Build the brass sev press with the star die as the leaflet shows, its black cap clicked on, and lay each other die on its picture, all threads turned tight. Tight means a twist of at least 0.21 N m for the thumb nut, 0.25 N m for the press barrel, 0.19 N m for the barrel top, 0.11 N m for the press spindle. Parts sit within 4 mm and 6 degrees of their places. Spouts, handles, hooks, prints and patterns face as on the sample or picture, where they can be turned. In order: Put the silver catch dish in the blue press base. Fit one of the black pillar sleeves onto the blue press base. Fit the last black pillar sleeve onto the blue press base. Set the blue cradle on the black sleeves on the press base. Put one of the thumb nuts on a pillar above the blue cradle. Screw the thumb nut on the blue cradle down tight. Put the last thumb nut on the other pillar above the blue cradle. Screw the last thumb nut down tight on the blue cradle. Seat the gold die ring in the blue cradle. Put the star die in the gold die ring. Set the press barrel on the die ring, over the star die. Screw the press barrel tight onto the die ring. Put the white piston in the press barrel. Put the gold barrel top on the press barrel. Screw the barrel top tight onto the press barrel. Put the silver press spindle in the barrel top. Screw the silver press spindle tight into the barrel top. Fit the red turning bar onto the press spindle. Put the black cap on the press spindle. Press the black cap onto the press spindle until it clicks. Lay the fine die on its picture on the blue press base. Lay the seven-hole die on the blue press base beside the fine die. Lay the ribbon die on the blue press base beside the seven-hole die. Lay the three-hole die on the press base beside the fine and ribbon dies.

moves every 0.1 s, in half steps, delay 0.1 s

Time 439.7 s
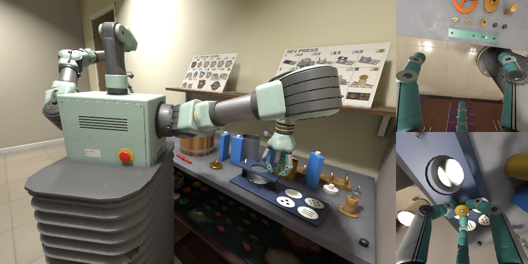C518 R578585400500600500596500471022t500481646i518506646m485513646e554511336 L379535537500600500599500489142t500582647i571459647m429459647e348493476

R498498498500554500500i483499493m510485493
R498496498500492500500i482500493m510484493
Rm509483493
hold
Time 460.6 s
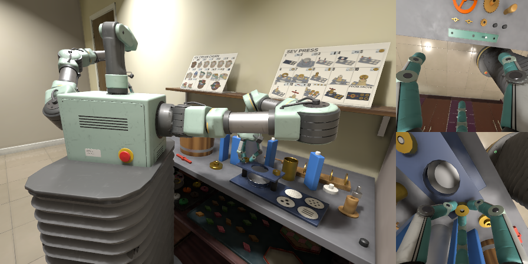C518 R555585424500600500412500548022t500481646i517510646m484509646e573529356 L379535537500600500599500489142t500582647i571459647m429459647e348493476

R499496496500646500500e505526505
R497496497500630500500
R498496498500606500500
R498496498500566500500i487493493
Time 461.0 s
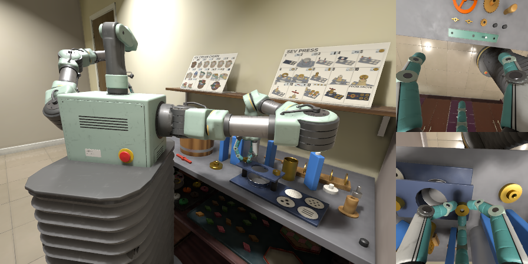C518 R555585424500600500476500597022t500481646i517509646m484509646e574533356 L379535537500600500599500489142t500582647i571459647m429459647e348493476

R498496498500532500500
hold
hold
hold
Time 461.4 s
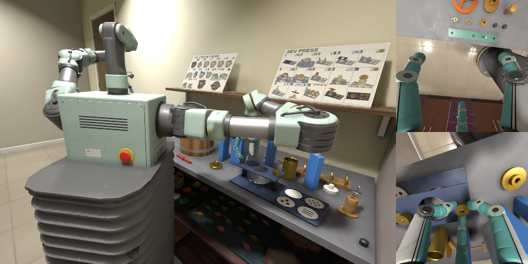C518 R555585424500600500497500600022t500481646i517510646m484509646e574534356 L379535537500600500599500489142t500582647i571459647m429459647e348493476

Rt500505498i493496497m507496497
R500498498t500501500i499500500m501500500
Rt500499500i501501500m499501500
Rt500497500i502501500m498501500
Rt500496500i503502500m497502500
Rm497502500
Rm497502500
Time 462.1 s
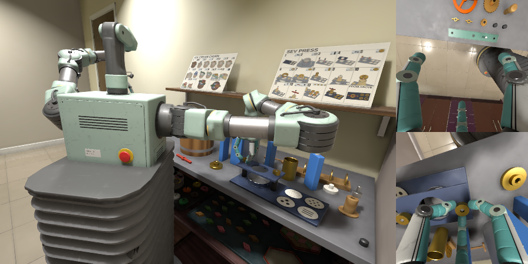C518 R555585424500600500497500600028t500478646i519511647m482511647e574534356 L379535537500600500599500489142t500582647i571459647m429459647e348493476

Rt500499500i501501500m497501500
Rt500499500
Rt500499500i501500500
R498496498500484500500t500499500i501500500
R498496498500456500500
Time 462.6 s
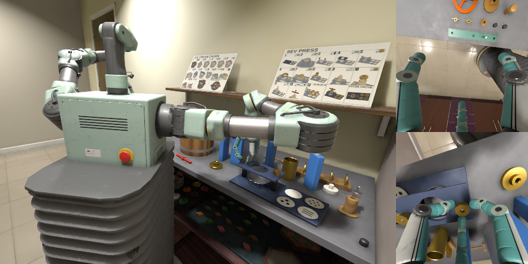C518 R555585424500600500497500600034t500475646i521513647m478512647e574534356 L379535537500600500599500489142t500582647i571459647m429459647e348493476

R498496498500420500500
R497496497500388500500e500488500
R497498497500368500500
R498498498502358500500
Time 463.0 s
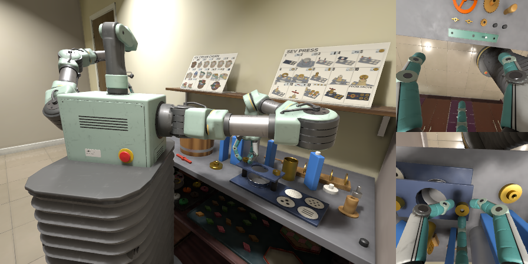C518 R555585424500600500459500591035t500475647i522512647m478512647e574532356 L379535537500600500599500489142t500582647i571459647m429459647e348493476

R498498498500354500500
R498496498500354500500e498476502
R498496498500354500500
R498496498502354500500
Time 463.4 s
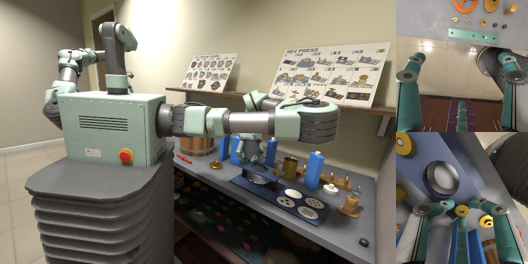C518 R555585424500600500404500529035t500475647i522512647m478512647e573528356 L379535537500600500599500489142t500582647i571459647m429459647e348493476

R500498498502352500500e496478501
R500498498502352500500
R498498498500354500500
R498498498500354500500e498478502
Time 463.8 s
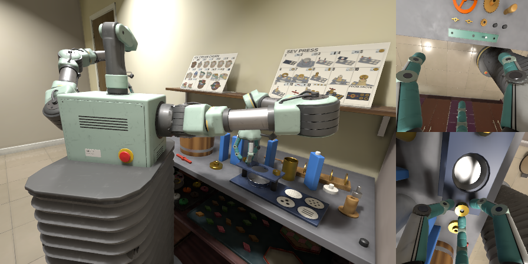C518 R555585424500600500417500445035t500475647i522512647m478512647e572524355 L379535537500600500599500489142t500582647i571459647m429459647e348493476

R498496498500354500500
R498496498502354500500
R500496498502354500500e495476503
R500498498500354500500
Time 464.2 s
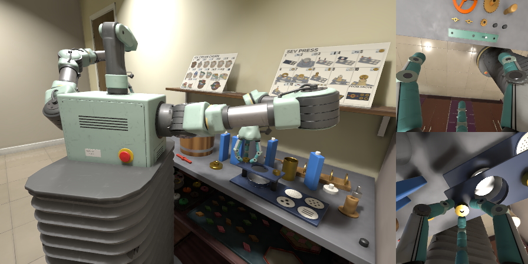C518 R555585424500600500488500401035t500475647i522512647m478512647e571519356 L379535537500600500599500489142t500582647i571459647m429459647e348493476

R500498498500352500500
R498498498500354500500e497480505
R498498498500354500500
R498496498500354500500
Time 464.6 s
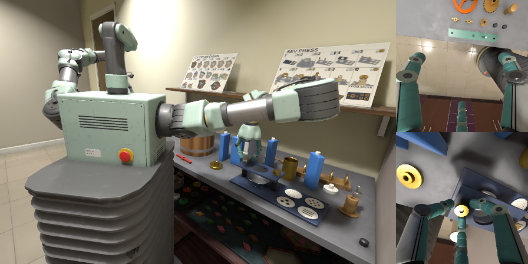C518 R555585424500600500569500428035t500475647i522512647m478512647e570515356 L379535537500600500599500489142t500582647i571459647m429459647e348493476

R500496498500352500500e497480505
R499496496500352500500
R497498497500354502500
R498498498500354500500e497482505
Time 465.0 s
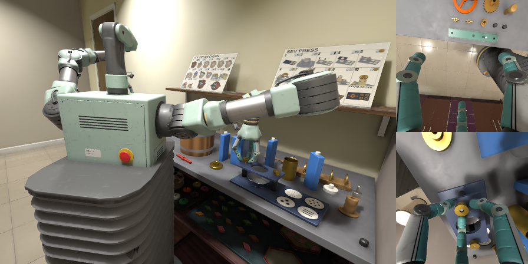C518 R555585424500600500600500496035t500475647i522512647m478512647e569511356 L379535537500600500599500489142t500582647i571459647m429459647e348493476

R498498498500364500500
R498498498500382500500
R500498498500416500500
R500498498500454500500
